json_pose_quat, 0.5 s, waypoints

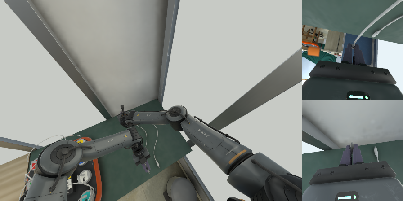R 700 -13 907, 77 2 -64, 2 -100 0, 10. L 249 -23 908, -72 -2 -69, 3 -100 0, 10. Base. Camera 224 -35 1671, 51 -27 -82, -46 -89 0
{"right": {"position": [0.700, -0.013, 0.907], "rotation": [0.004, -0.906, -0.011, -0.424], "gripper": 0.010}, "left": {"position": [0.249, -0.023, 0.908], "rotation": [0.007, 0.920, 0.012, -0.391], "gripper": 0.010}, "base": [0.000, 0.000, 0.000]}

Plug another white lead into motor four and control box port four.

{"right": {"position": [0.700, -0.008, 0.907], "rotation": [0.006, -0.906, -0.010, -0.424], "gripper": 0.000}, "left": {"position": [0.249, -0.017, 0.908], "rotation": [0.006, 0.920, 0.013, -0.391], "gripper": 0.000}, "base": [0.000, 0.099, -0.001]}
